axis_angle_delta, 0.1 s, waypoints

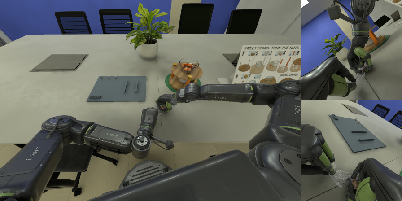R 410 -177 -1, -13 24 -96, 89 46 0, 5, tips 18 33 107, 18 61 108, 6 44 74, -10 40 66, -22 39 60. L 371 -123 26, 51 -28 -81, -72 37 -58, 0, tips 12 -42 124, 17 -54 126, 6 -45 63, -11 -43 56, -22 -42 51. Base. Head -16 50. Camera 95 -23 507, 61 -17 -77, -27 -96 0

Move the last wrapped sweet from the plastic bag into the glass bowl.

right position: 0.6 -1.0 0.0; rotation: -0.07 0.14 -0.99 2.0; gripper: 0.4; thumb: 0.0 0.1 -0.1; index: 0.0 -0.1 0.0; middle: 0.0 0.0 0.0; ring: 0.0 0.0 -0.1; little: 0.0 0.0 0.0
left position: -0.2 0.3 0.0; rotation: 0.26 0.81 0.53 0.7; gripper: 0.0; thumb: 0.6 -3.0 -1.5; index: 0.6 3.5 -1.8; middle: 0.0 0.0 0.0; ring: 0.0 0.0 0.0; little: 0.1 0.1 0.1
base: 0.0 0.0 0.0
head: 0.5 0.0
